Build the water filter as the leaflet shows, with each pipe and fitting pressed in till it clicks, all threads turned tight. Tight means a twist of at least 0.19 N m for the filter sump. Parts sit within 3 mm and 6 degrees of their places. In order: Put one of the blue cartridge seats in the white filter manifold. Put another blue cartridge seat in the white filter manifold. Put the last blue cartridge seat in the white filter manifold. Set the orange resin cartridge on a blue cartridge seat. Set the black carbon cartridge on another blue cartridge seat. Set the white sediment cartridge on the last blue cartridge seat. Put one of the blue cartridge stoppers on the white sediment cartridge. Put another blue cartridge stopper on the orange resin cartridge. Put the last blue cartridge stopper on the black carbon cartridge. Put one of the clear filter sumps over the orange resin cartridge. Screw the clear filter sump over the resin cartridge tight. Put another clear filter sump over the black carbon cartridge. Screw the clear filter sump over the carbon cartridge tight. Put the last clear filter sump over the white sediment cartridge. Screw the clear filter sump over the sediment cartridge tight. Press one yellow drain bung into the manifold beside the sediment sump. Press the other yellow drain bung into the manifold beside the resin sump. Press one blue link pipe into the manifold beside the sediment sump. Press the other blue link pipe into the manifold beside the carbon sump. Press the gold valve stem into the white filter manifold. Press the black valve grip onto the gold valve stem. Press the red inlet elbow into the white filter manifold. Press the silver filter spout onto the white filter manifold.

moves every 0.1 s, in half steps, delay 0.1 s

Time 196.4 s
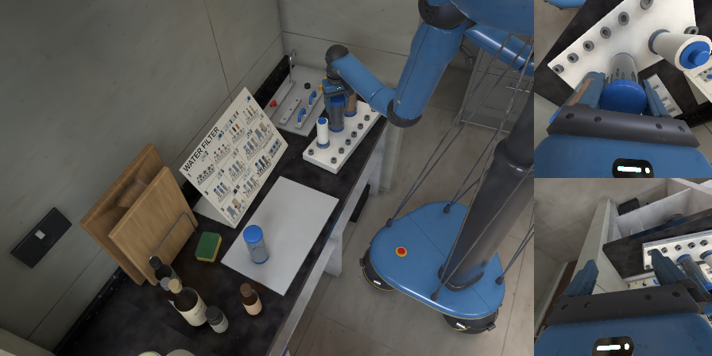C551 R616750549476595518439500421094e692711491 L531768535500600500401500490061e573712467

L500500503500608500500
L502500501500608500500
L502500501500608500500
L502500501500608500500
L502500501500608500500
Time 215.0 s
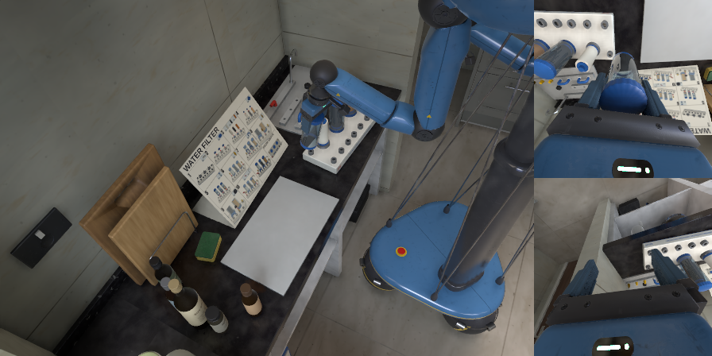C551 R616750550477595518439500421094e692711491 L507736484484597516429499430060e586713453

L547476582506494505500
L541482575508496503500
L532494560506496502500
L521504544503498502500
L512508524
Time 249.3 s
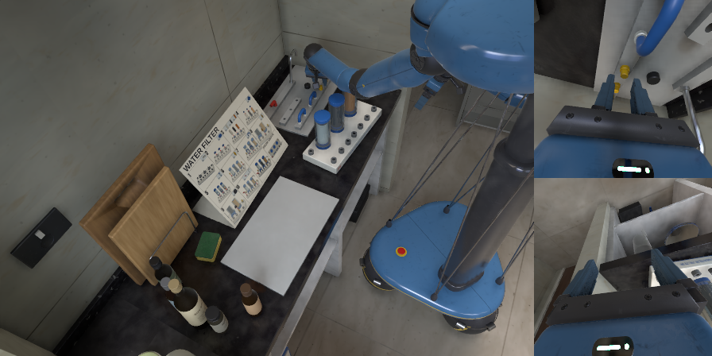C551 R616781550476595518439500421094e692742491 L521790600512592537405500531031e551720509

L498518499
L500514500
L501508498
hold
hold
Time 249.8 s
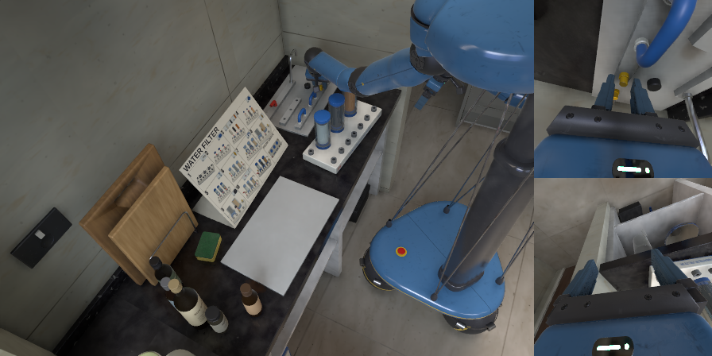C551 R616781550476595518439500421094e692742491 L521794600512592537405500531031e551718510

L500500500500500500470
hold
hold
hold
hold
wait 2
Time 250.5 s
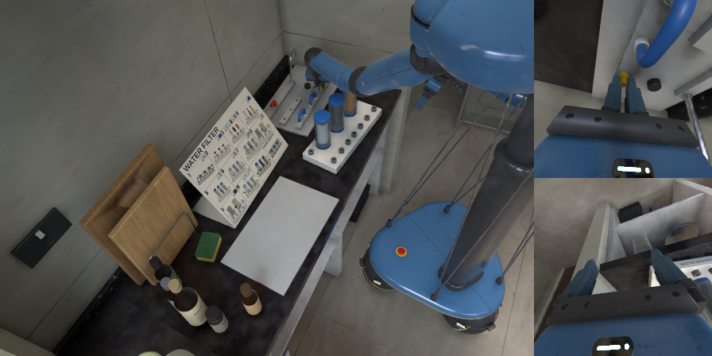C551 R616781550476595518439500421094e692742491 L521794600512592537405500531013e551718510

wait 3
L500490500
L500482500
L500476500
L501472496
L501468488500502500500
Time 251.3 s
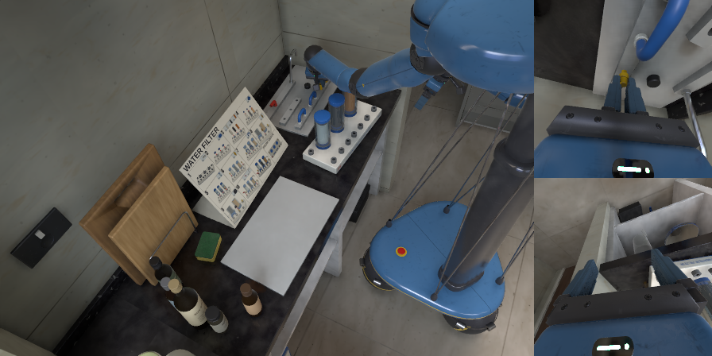C551 R616781550476595518439500421094e692742491 L521791600512592537405500530013e551719509

L504464475
L504464455500502500500
L503464437
L493464421500504500500
L481466410
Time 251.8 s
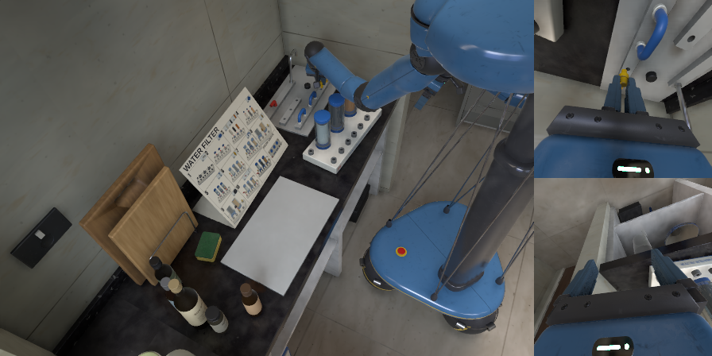C551 R616781550476595518439500421094e692742491 L522782592512592537405499532013e555728499

L471470407498504499500
L464476406498506499500
L460480408
L457482408498504499500
L456484407498506499500
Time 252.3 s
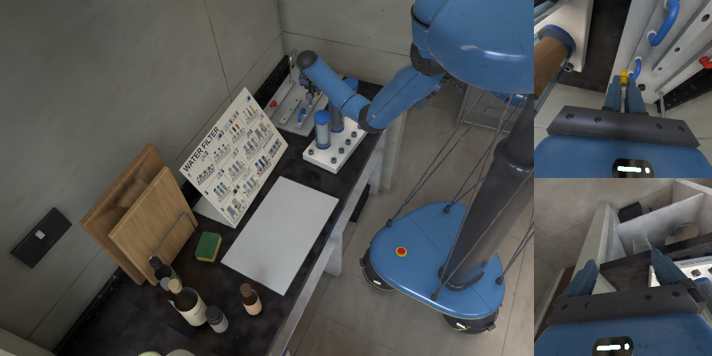C551 R616781550476595518439500421094e692742491 L514773565513592536406499535013e556736484

L457486406
L458490404499504502500
L462496402499504502500
L468502401500504500500
L476508400498504499500
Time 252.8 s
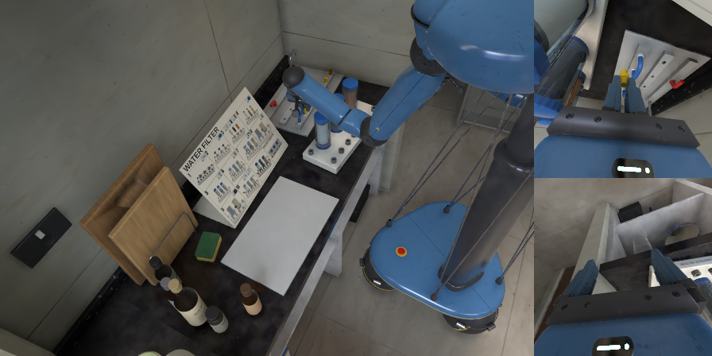C551 R616781550476595518439500421094e692742491 L502770539514592535408499539013e555739473

L486516401498504499500
L498524402
L513528414500502500500
L526528431
L530530452500502500500
